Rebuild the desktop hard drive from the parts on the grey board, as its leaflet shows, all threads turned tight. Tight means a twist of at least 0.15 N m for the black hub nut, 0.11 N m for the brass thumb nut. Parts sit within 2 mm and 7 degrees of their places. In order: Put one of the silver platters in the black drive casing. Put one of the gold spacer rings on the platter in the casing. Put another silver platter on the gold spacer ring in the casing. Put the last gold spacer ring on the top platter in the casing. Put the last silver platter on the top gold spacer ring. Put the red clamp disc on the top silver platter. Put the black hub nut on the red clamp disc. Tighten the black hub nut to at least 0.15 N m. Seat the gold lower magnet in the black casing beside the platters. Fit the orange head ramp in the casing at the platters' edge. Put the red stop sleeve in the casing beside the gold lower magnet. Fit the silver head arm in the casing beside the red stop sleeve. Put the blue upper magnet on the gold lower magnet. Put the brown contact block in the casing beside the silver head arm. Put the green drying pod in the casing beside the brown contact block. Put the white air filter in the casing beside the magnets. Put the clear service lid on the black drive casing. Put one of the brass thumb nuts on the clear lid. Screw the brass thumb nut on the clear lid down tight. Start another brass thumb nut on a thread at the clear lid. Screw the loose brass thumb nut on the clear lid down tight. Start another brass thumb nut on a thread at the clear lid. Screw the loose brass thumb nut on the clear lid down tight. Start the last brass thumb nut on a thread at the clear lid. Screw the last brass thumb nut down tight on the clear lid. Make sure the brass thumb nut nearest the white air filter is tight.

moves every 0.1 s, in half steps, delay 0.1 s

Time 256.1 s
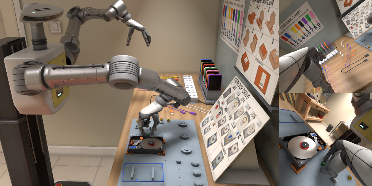C522 R507661513496600500403496477010t516532635i516569635m507548580r489543571e487574465 L496584638500600500400500509103t509510633i525388635m506387635r489387631e399546688

Rt501505500i501495500
Rt501505500i501495500
Rt501505500i501495500
Rt500504499i500496499
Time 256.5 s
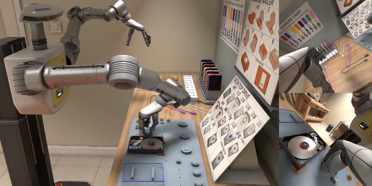C522 R507660513496600500403496477002t516537635i517565636m507548580r489543571e487574465 L497584638500600500400500509103t509510633i525388635m506387635r489387631e399546688

R500504497t501508497i501492497m500499498r500500498
Rt501512495i502488495m500500496r500500497
Rt501512496i502489496r500500497
R502500499t501513496i502488496m500500497r500500497
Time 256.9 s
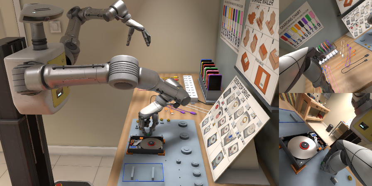C522 R507661513496600500403496477001t517538634i517563635m507547577r489543569e487574465 L497584638500600500400500509103t509510633i525388635m506387635r489387631e399547688

R502494499t501513496m500500497r500500497
R494480489500506500500t501513496m500500497r500500497
R480462477500514500500t501512496m500500497r500500497e488456474
R463456458500526500500t501512496m500500497r500501497e477450442
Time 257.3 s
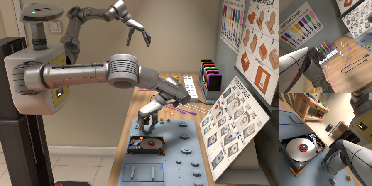C522 R506658512496600500402496480001t517538634i517564635m507548574r489543566e486573464 L497584639500600500400500509103t509510633i525388635m506387635r489387631e399547688

R446466441500540500500
R444486439501540502500t501512496m500500497r500501497
R458504454500530503500
R479512476500518503500t501512496m500500497r500501498
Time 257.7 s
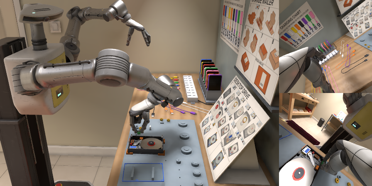C522 R496652502497600501400497504001t517539634i517564635m507548570r489545562e479564447 L496584638500600500400500509103t509510633i525388635m506387635r489387631e399547688

R493510490
hold
Rt501512496m500501499r500502499
hold
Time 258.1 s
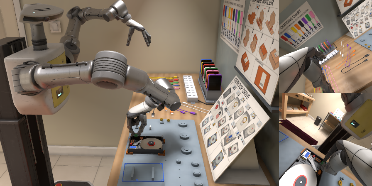C522 R494653500496600500401496509001t517539634i517564635m507548568r489545561e477565442 L497584639500600500400500509103t509510633i525388635m506387635r489387631e399547688

hold
hold
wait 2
R503506498500502500500
R503510498500504500500
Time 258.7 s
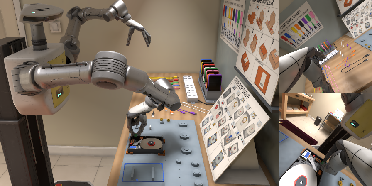C522 R494653500496600500401496509001t517539634i517564635m507549568r489547560e477565442 L497584638500600500400500509103t509510633i525388635m506387635r489387631e399547688

R502514499501508502500
R503516500501508502500
R503516500500506500500
R502512499
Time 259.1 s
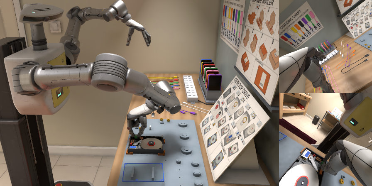C522 R494655500496600501401495514001t517539634i517564635m507549568r489547560e477567441 L497584638500600500400500509103t509510633i525388635m506387635r489387631e399547688

R502508499
hold
hold
hold
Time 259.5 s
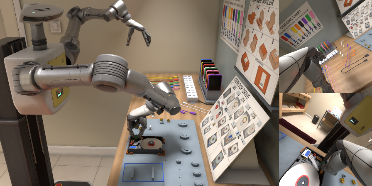C522 R494656501496600500401496515001t517539634i517564635m507549568r489547560e478567442 L496584638500600500400500509103t509510633i525388635m506387635r489387631e399547688

R500502497
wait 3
Rt501506498i501494498
Rt500501500i500499500
Rt500499500i500501500
hold
Rt500499500i500501500
Ri500502500
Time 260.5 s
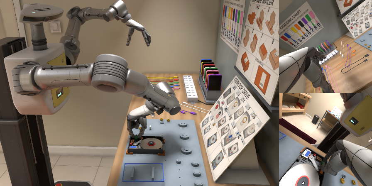C522 R494656500496600500401496515004t516537634i517565636m507549568r489547560e477567441 L497584638500600500400500509103t509510633i525388635m506387635r489387631e399547688

Rt499497500i499504500
hold
Rt500497499i499504500
Ri499505500
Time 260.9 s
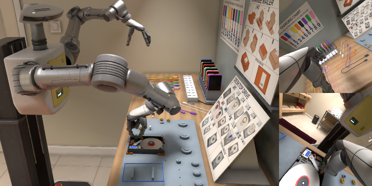C522 R494656500496600500401496515006t516535634i517566635m507549568r489547560e477567441 L497584638500600500400500509103t509510633i525388635m506387635r489387631e399547688

R500496500
R501484502t500500501i499505501
R502470506t500501501
R504462512i499504501
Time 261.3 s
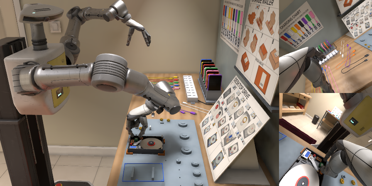C522 R494655500496600500401496515009t516533634i517568635m507549568r489547560e477566441 L497584638500600500400500509103t509510633i525388635m506387635r489387631e399547688

R505466514i499501501m500500501r500499501
Rt500499500i500498500m500499505r500498505
R503498500i500497500m500499504
Rm500499508r500499506
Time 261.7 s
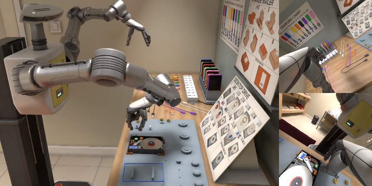C522 R494648503496600500401496515009t516534634i516571636m507548569r489546561e477563442 L496584639500600500400500509103t509510633i525388635m506387635r489387631e399547688

Rm499500505r500499506
Rr500499505
Rm500500502r500499504
Rm500500502
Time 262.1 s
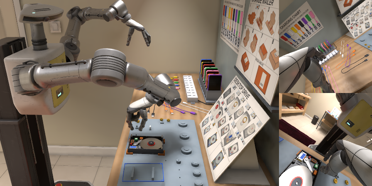C522 R494648503496600500401496515009t516533634i516569636m507547576r489544569e477563442 L497584638500600500400500509103t509510633i525388635m506387635r489387631e399547688

Rm500500502
Rm500500502
Rm500500502
Rm500500502
R506502505t500502499i500496499
R514500519t500507498i501492498m500500499r500500499
R529500546t500502500i500497500m500500501r500499500
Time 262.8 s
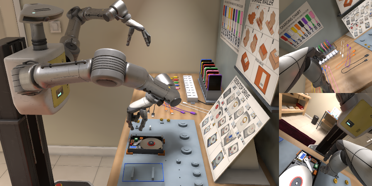C522 R494648503496600500401496515008t516533634i516568636m507547580r489544571e477563443 L496584638500600500400500509103t509510633i525388635m506387635r489387631e399547688

R546502575501498502500t500505499i501495499m500500499r500500499e538510587
R559510596501496502500t500508498i501492498m500500497r500500497
R565520606500494500500t500498501i500503501m500500501r500500501
R554528592i499506501
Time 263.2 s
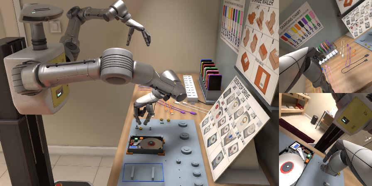C522 R501648514495600501401495514001t517538633i517562635m507547579r489543570e483566457 L496584638500600500400500509103t509510633i525388635m506387635r489387631e399546688

R537526562m500500502
R520520533m500500501
hold
R503506500502498499500
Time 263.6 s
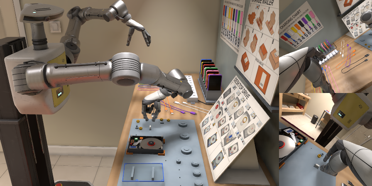C522 R511652532494600500401494512005t516535634i517566635m507547580r489543572e488574473 L497584639500600500400500509103t509510633i525388635m506387635r489387631e399546688

R503502498
hold
hold
hold
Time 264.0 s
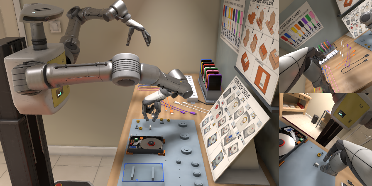C522 R511653532495600500401495511005t516535635i517566635m507547581r489543572e488574473 L496584638500600500400500509103t509510633i525388635m506387635r489387631e399546688

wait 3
R501506494
R501512492
R499520486500496500500
R500524483
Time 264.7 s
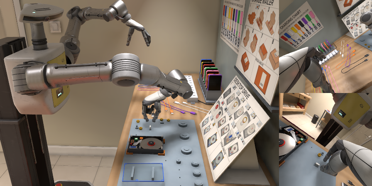C522 R511654531495600500401495511005t516535635i517566635m507547581r489543572e488575473 L496584639500600500400500509103t509510633i525388635m506387635r489387631e399546688

R501526484500496500500
R502526489
R501522494
R500516497
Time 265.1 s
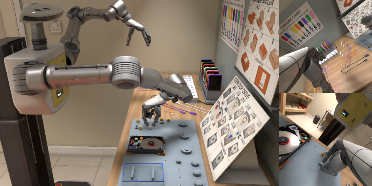C522 R511658529495600500400495508005t516535635i517566635m507547581r489543572e488577472 L497584638500600500400500509103t509510633i525388635m506387635r489387631e399546688

hold
hold
hold
Rt501505500i500498501
Rt501506500i500496501
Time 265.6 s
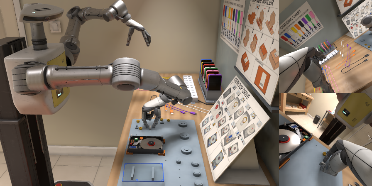C522 R510660529495600500400495508005t516535635i517566635m507547581r489543572e488578472 L496584638500600500400500509103t509510633i525388635m506387635r489387631e399546688

Rt501506500i500495500
Rt501505500i501493500
Rt501505500i501493500
Rt501505500i501493500
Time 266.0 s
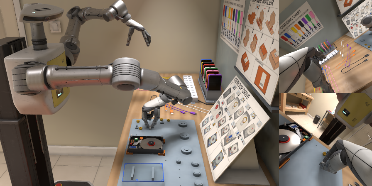C522 R510660529495600500400495508000t517541635i517562636m507547581r489543572e488578472 L497584638500600500400500509103t509510633i525388635m506387635r489387631e399546688

Rt500504498m500500499r500500499
Rt501509496i502491496m500500497r500500497
Rt501513495i502488495m500500496
Rt501512495r500500497
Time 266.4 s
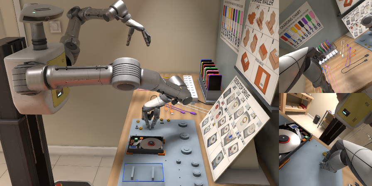C522 R510660529495600500400495508000t517542635i517559636m507547580r489543571e488578472 L496584638500600500400500509103t509510633i525388635m506387635r489387631e399546688

R502500499t501512496i502488496m500500497r500500497
R502496499t501512496m500500497r500500497
R500486493t501512496m500500497r500500497
R498474484t501511496m500500497r500501497
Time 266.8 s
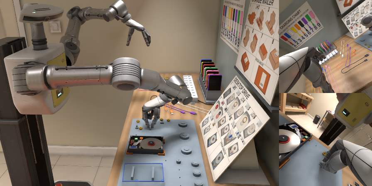C522 R510659529495600500400495508000t517543634i518559636m507547575r489543567e488578472 L497584638500600500400500509103t509510633i525388635m506387635r489387631e399546688

R492464466
R484462442t501511496i501487495m500500497r500501497
R476468415e478450434
R471482394t501511496m500500497r500501498
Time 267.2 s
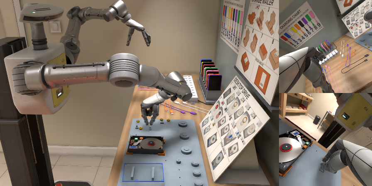C522 R508652523496600500400496508000t517543634i518559636m507547572r489544563e486572465 L497584639500600500400500509103t509510633i525388635m506387635r489387631e399546688

R466496385501502502500
R467504382i502488496m500501498r500501499
R469512388
R471522402
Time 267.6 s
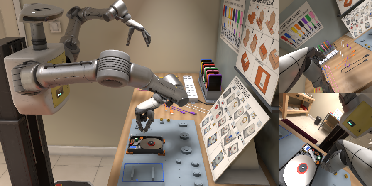C522 R502650501496600501400496509000t517543634i518559636m507547569r489545561e479565445 L496584638500600500400500509103t509510633i525388635m506387635r489387631e399547688

R479528426
R488528454
R495522476498502501500
hold
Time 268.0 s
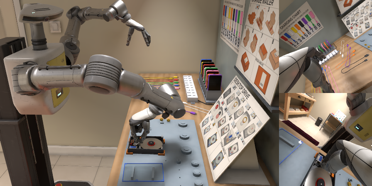C522 R497654485496600501401496509000t517543634i517559636m507548569r489546561e473566434 L496584638500600500400500509103t509510633i525388635m506387635r489387631e399546688

R502504496498500501500
hold
hold
hold
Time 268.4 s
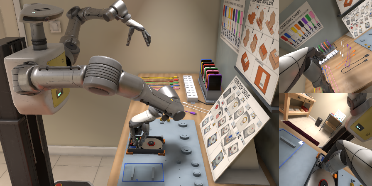C522 R496655484495600500401495510000t517543634i517559636m507548569r489546561e473567434 L497584639500600500400500509103t509510633i525388635m506387635r489387631e399546688

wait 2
R504506499500502500500
R504508499500504500500
R504510499500504500500e503494508
R502510499
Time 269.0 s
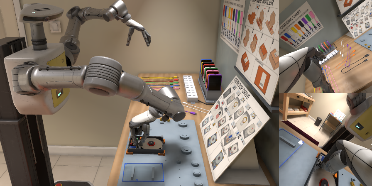C522 R497656484495600500401495511000t517543634i517559636m507548569r489546561e473567434 L497584638500600500400500509103t509510633i525388635m506387635r489387631e399546688

R502506499500502500500
hold
hold
R502504496
hold
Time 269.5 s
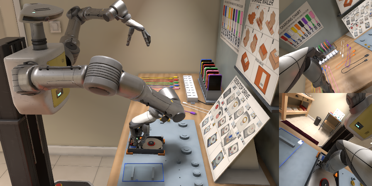C522 R497656485495600500401495513000t517543634i517559636m507548569r489546561e473567434 L496584638500600500400500509103t509510633i525388635m506387635r489387631e399546688

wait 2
Rt501506498i501494498
Rt500501500i500499500
Rt500499500i500501500
hold
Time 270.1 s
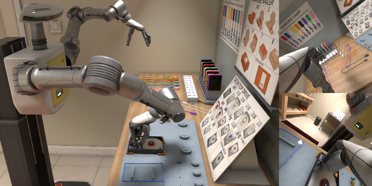C522 R497656484495600500401495513000t517542634i517559636m507548569r489546561e473567434 L497584638500600500400500509103t509510633i525388635m506387635r489387631e399546688

Rt500500499i500501500
Rt500499500i500502500
Rt499496500i499506500m500500501r500500501
Rt499495500i499507499m500499505r500498505
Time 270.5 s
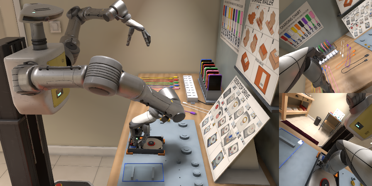C522 R497656484495600500401495513000t517540634i517560636m507548569r489546561e473567434 L497584638500600500400500509103t509510633i525388635m506387635r489387631e399546688

Ri499507499r500498507
Rt500499500m500497505r500498507
R502496499t500501500i500500501m500498505r500500505
R503484500i500498501r500500503
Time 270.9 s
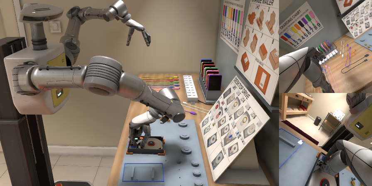C522 R497656484495600500401495513005t516535634i517567635m507547574r489543568e473567434 L497584638500600500400500509103t509510633i525388635m506387635r489387631e399546688

R504470505r500500502
R503462510m500501502
R504466512r500500501
R503484508
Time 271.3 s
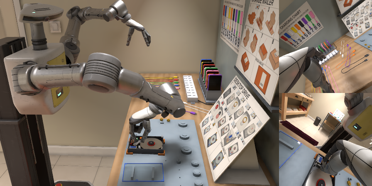C522 R497651486495600500401495513002t516537634i517565636m507545578r489543571e472564434 L497584638500600500400500509103t509510633i525388635m506387635r489387631e399546688

Rm499501502
hold
hold
hold
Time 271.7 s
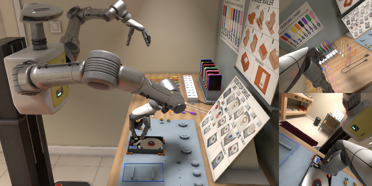C522 R497648487495600500401495513003t516537634i517565636m506547580r489543571e472563435 L497584638500600500400500509103t509510633i525388635m506387635r489387631e399546688

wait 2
Rt500498501i500504500m500500501
Rt497481503i499525500m500504511r500500506
Rt493457499i502553492m498530535r498509528
Rt491437487i502565481m497572538r497548549
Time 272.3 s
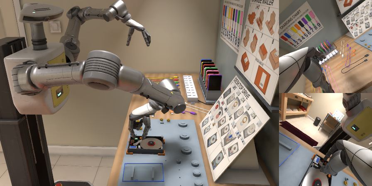C522 R497648487495600500401495513021t514527637i516579636m507549587r489543575e472563435 L497584638500600500400500509103t509510633i525388635m506387635r489387631e399546688

Rt493443479i504552477m497582520r497583537
Ri507527483m502561500r497584511
Rt499484488i506511491m503527493r502552491
Rm503514494r504519492
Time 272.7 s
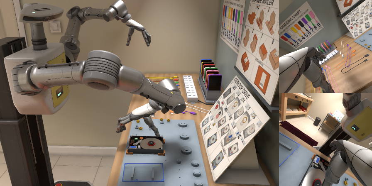C522 R497648487495600500401495513104t506468623i522640614m505632617r485627618e472563435 L497584638500600500400500509103t509510633i525388635m506387635r489387631e399546688

Rr504511493
R502502496500498500500t500505506i500499502m500501502r503502500
R502500486500488500500t501510509i500495505m500494507r500496505
R504500472500470500500t501509508i500492509m500489510r500490509
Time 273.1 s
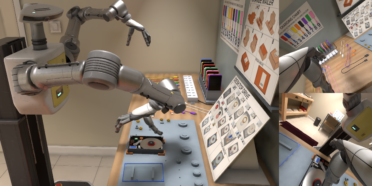C522 R497648486495600500401495511104t506465620i524641613m506640615r489640611e472563435 L497584638500600500400500509103t509510633i525388635m506387635r489387631e399546688

R506500451499444498500t501509504i500489509m500489509r500489510
R506502431496420498500t501510504i500489510m500489509r500489509e503468520
R506502415495402496500t501511504i500488508m500489508r500489508e495458514
R506502408495394496500i500489508m500495504r500494504e484456499
